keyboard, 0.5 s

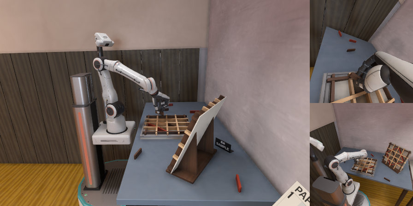R 26 466 1298, 2 100 10, 63 -9 77, 5, tips 21 54 176, 34 80 178, 9 80 177, -14 60 80, -31 60 73. Base. Camera 554, -1 29 96, 100 3 0

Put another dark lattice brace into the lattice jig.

> d14 f12 s74 e7 x5
